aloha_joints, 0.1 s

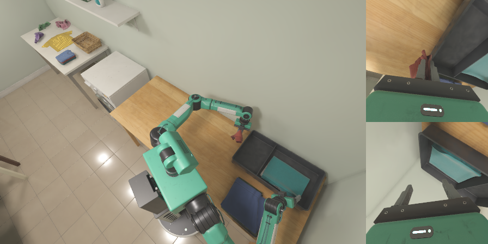R joints 8 59 -9 127 25 -66 172, 587 -410 255, 83 -9 -55, -38 63 -68, 80. L joints 79 26 -81 79 94 -93 87, 634 90 210, -21 -14 -97, 55 -83 0, 10. Torso joints 712. Base. Camera 24 -288 1415, 21 49 -84, 86 -51 -8
[1.382, 0.447, -1.420, 1.386, 1.643, -1.616, 1.518, 0.09, 0.132, 1.034, -0.157, 2.220, 0.441, -1.148, 2.998, 0.73, 0.712, 0.000, 0.000, 0.000]

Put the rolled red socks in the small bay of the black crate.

[1.381, 0.450, -1.419, 1.388, 1.643, -1.616, 1.514, 0.05, 0.134, 1.033, -0.159, 2.223, 0.439, -1.152, 2.999, 0.73, 0.712, 0.013, -0.027, -0.013]
